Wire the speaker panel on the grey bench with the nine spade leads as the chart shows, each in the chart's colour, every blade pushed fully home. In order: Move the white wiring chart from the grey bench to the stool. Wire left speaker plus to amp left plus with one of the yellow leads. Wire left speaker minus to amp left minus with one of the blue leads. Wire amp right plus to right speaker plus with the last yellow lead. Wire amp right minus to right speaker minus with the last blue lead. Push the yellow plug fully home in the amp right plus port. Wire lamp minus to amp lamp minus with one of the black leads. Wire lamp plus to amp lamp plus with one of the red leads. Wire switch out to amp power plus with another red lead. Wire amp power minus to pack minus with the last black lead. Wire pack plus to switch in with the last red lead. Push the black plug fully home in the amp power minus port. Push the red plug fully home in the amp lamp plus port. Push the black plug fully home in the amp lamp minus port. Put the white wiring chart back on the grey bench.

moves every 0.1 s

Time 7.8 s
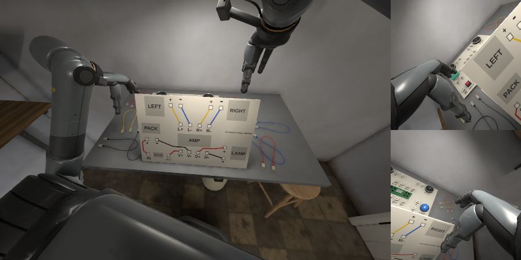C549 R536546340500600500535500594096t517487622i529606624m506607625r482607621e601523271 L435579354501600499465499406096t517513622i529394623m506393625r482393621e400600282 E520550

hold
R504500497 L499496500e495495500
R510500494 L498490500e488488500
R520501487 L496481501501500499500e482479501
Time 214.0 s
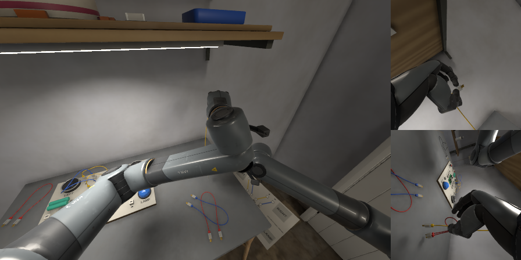C535 R515616344471578556405482475027t517525624i526569624m506568625r487540567e613588263 L520554353501574567500567426001t518468608i525445609m506455565r487458558e444586304 E500536

hold
hold
hold
R500501500
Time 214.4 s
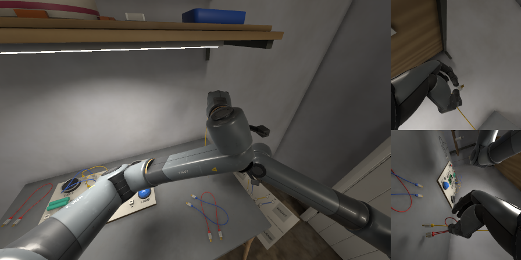C535 R515616344471578556405482475027t517525624i526569624m506568625r487540567e613588263 L520554353501574567500567426001t518468608i525445609m506455565r487458558e444586304 E500536

R499502501
R499504501
R499504501
R499503501
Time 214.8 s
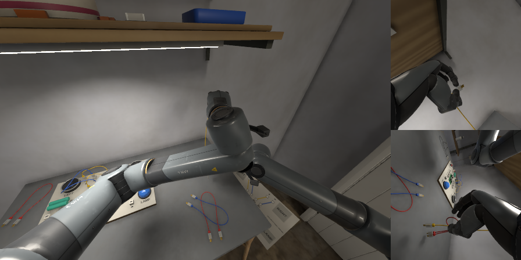C535 R514618344471578556405482475027t517525624i526569624m506568625r487540567e613589263 L520554353501574567500567426001t518468608i525445609m506455565r487458558e444586304 E500536

hold
hold
hold
R500501500t500505500i500497500m500496500
R499502501t500506500i500496500m500495500
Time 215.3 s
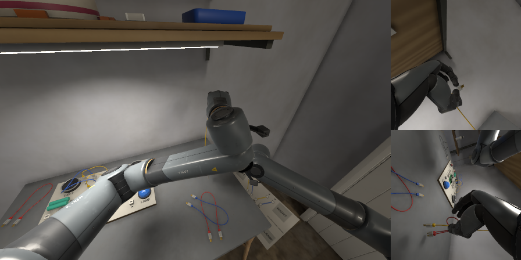C535 R514618345471578556405482475026t517526624i525568624m506568625r487540567e613589264 L520554353501574567500567426001t518468608i525445609m506455565r487458558e444586304 E500536

Rt500506500i500496500m500495500
Rt500505500i500496500m500495500
R500500500t500505500i500496500m500495500
Rt500505500i500496500m500495500
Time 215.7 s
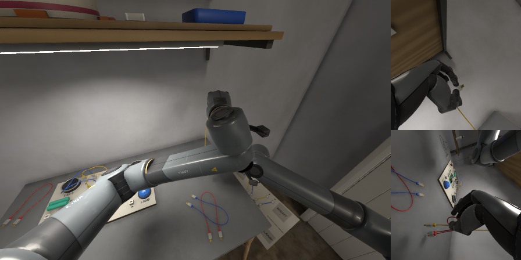C535 R514618345471578556405482475014t517532624i525563624m506562625r487540567e612589264 L520554353501574567500567426001t518468608i525445609m506455565r487458558e444586304 E500536

Rt500505500i500496500m500495500
Rt500505500i500496500m500495500
Rt500505500i500496500m500495500
Rt500505500i500495500m500495500
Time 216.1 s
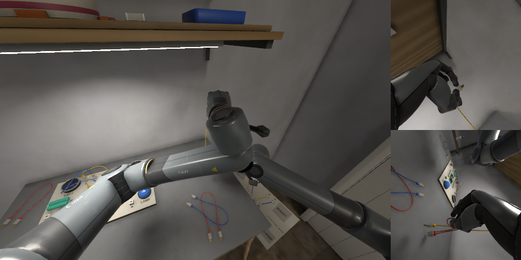C535 R514619345471578556405482475001t517539624i524558625m506555625r487540567e612589264 L520554353501574567500567426001t518468608i525445609m506455565r487458558e444586304 E500536

Rt500505500i500495500m500495500
Rt500506500i500495500m500494500
Rt500506499i499494499
Rt500505499i499493499
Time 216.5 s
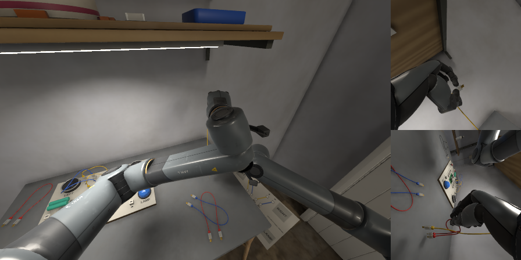C535 R514619345471578556405482475000t517541625i524555625m506551626r487540567e612589264 L520554353501574567500567426001t518468608i525445609m506455565r487458558e444586304 E500536

Rt500506498i500496499m500496498
Rt501510497i500496498m500494497r500500499
Rt501514496i500495498m500493497r500500497
Rm500494497
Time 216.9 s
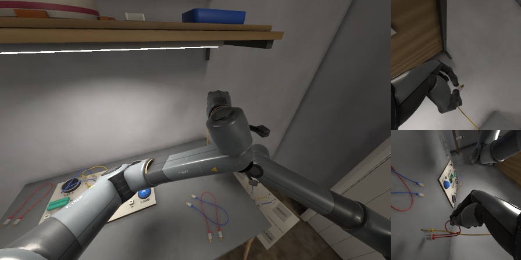C535 R514619345471578556405482475000t517541625i524550625m506549626r487540566e612589264 L520554353501574567500567426001t518468608i525445609m506455565r487458558e444586304 E500536

Rt501514496r500500497
Rr500500497
Rr500500497 Lt500496498
Ri500496499r500500497
